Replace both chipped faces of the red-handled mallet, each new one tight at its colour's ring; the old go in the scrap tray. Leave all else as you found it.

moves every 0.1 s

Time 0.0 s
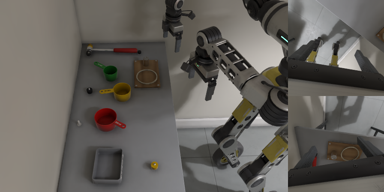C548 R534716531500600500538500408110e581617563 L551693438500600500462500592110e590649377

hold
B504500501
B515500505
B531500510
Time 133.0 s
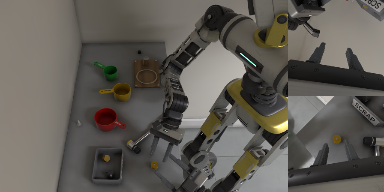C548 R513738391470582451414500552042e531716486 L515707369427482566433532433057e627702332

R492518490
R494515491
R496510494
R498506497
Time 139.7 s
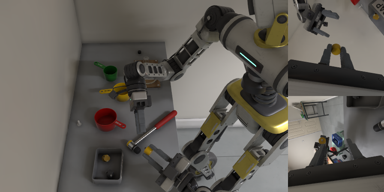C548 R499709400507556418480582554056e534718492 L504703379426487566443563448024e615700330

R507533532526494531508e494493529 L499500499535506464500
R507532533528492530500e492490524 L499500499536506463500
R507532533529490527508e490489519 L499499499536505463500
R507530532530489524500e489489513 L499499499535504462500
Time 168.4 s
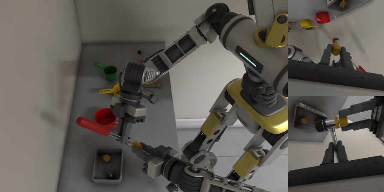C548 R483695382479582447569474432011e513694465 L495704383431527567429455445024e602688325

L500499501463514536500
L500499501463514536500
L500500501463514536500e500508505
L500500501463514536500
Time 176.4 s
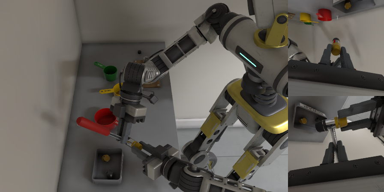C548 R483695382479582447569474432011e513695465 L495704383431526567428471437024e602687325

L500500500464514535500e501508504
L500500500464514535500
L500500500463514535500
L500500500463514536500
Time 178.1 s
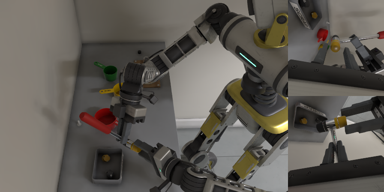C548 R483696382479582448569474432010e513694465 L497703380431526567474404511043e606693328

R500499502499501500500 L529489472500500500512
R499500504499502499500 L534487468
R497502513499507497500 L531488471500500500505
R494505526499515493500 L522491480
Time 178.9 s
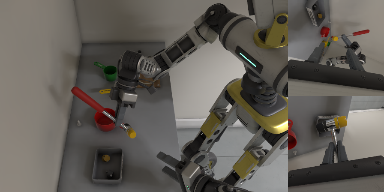C548 R478700405474584452525458413010e516704478 L514696365431526567474404511060e624688322

R486512558496533486500e503505546 L500500500
R486511558495533487500e500497557
R487511558494533488500e506500551
R487511557493534488500e511500546
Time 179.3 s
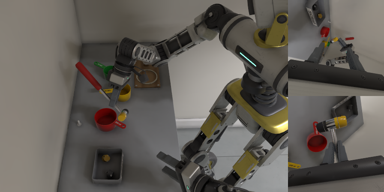C548 R472705430469586460472451417010e519705499 L514696365431526567474404511060e624688322

R487511557493534488500e514501541
R486511558493533489500e518504533
R487512557493533490500
R487511557493534491500
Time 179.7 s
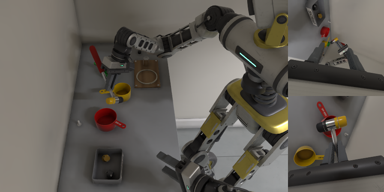C548 R466711455465587466429452449010e527707514 L514696365431526567474404511060e624688322

R486511557492534491500
R486511558491534492500
R487512558491534492500
R487512557491535493500
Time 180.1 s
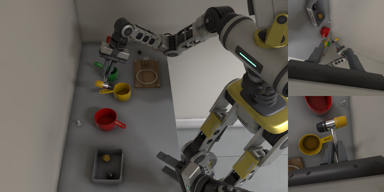C548 R461716481461588474409459498010e535710519 L514696365431526567474404511060e624688322

R486512557491535494500
R486511557490534494500
R487511557489534495500
R487511557489534496500e502500501
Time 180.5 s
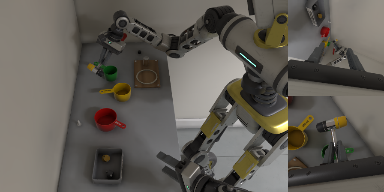C548 R455721506457588481419471550010e539712520 L514696365431526567474404511060e624688322

R487512558489534496500e499498501
R486512558489534497500e495497500
R486511557488534498500e489497495
R486511557488534499500
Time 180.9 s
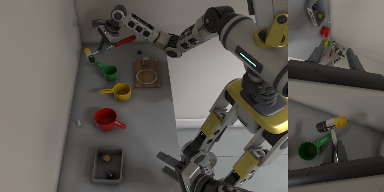C548 R449726531453588489454487588010e537711519 L514696365431526567474404511060e624688322

R487512554488533499500
R488514551489530500500
R490519540492524501500
R494526525495515500500
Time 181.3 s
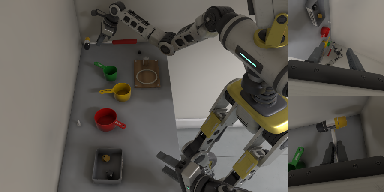C548 R444733553450587496497503600010e531707520 L514696365431526567474404511060e624688322

R497530512497507500500
R498528503
R500522499
R500512499
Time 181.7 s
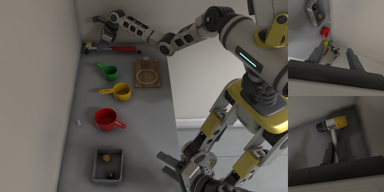C548 R444744556450587497503506600010e531707519 L514696365431526567474404511060e624688322

R500504500
hold
R500500499500500500519
hold
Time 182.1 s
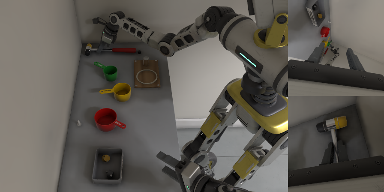C548 R443746556450586497503505600028e531707519 L514696365431526567474404511060e624688322

hold
hold
hold
hold
R503495500
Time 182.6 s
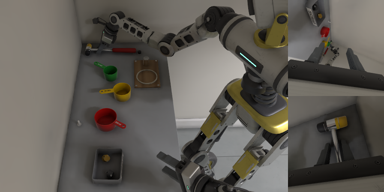C548 R444746556450587497503506600029e531707518 L514696365431526567474404511060e624688322

R506488500501500500508
R510475501502498500500
R512464501503494500523e507498510
R509453501506489500500e503492515
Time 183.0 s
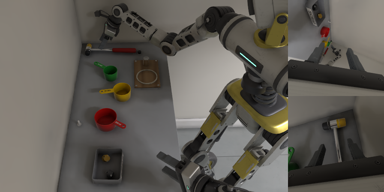C548 R448733556450587497497501600060e533708520 L514696365431526567474404511060e624688322

R504449500508486500510e497487516
R501459499507488500500e495487513
R500473500504492500500
R500488500502495500500
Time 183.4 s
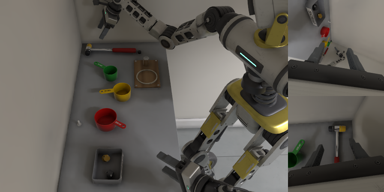C548 R449717557450587498482492598070e532703526 L514696365431526567474404511060e624688322

hold
hold
R500500500
hold
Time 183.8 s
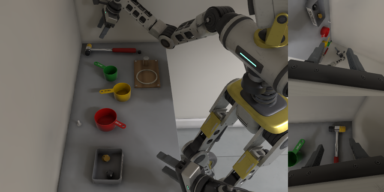C548 R449717556450587497481492598070e532702526 L514696365431526567474404511060e624688322

hold
hold
hold
hold
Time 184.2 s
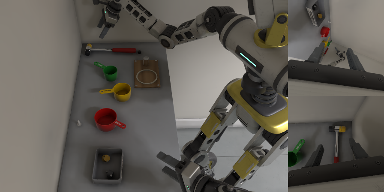C548 R449717556450587497481492598070e532702526 L514696365431526567474404511060e624688322

done
